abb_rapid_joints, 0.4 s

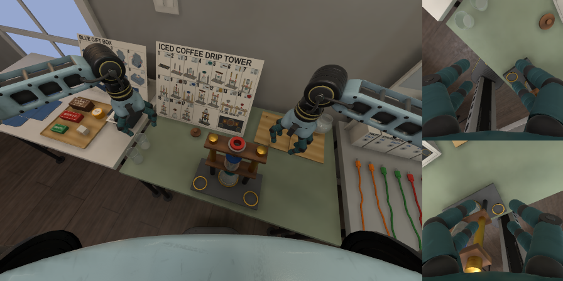R joints 71 65 -76 122 -99 92 9, 402 -240 1041, -1 0 -100, -69 -72 1, 45, tips 19 -31 130, 19 30 131, -19 31 131, -19 -30 131. L joints 89 57 -94 106 -92 86 -10, 464 239 1052, 0 0 -100, 50 -87 0, 62, tips 19 39 131, 19 -39 131, -19 -39 131, -19 39 131. Torso joints 812. Base. Head 0 58. Camera 123 0 1497, 53 0 -85, 0 -100 0
T_ROB_R: MoveAbsJ [70.7,65.2,-75.8,121.6,-98.5,91.6,9.1], vmax, fine, tool0;
T_ROB_R: g_MoveTo 44.7;
T_ROB_R: Set_thumb [19.1,-30.5,130.4];
T_ROB_R: Set_index [18.6,30.4,131.4];
T_ROB_R: Set_middle [-18.6,30.7,131.3];
T_ROB_R: Set_ring [-18.6,-30.2,131.4];
T_ROB_L: MoveAbsJ [89.2,57.1,-93.7,106.4,-91.6,86.0,-10.5], vmax, fine, tool0;
T_ROB_L: g_MoveTo 62.2;
T_ROB_L: Set_thumb [18.9,39.1,130.7];
T_ROB_L: Set_index [18.6,-39.2,130.9];
T_ROB_L: Set_middle [-18.6,-39.1,130.9];
T_ROB_L: Set_ring [-18.6,39.1,131.0];
Set_torso [811.8];
Set_base [0.0,0.0,0.0];
Set_head [0.1,58.0];

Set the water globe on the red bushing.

T_ROB_R: MoveAbsJ [70.6,64.9,-75.9,120.6,-98.5,91.4,8.4], vmax, fine, tool0;
T_ROB_R: g_MoveTo 44.9;
T_ROB_R: Set_index [18.6,30.3,131.4];
T_ROB_R: Set_middle [-18.6,30.6,131.4];
T_ROB_R: Set_ring [-18.6,-30.1,131.4];
T_ROB_L: MoveAbsJ [89.1,56.1,-93.7,105.3,-91.6,86.0,-10.7], vmax, fine, tool0;
T_ROB_L: g_MoveTo 62.7;
T_ROB_L: Set_thumb [18.9,39.3,130.7];
T_ROB_L: Set_index [18.6,-39.5,130.9];
T_ROB_L: Set_middle [-18.6,-39.4,130.9];
T_ROB_L: Set_ring [-18.6,39.2,131.1];
Set_base [11.0,-7.1,0.0];
Set_head [-0.1,57.9];
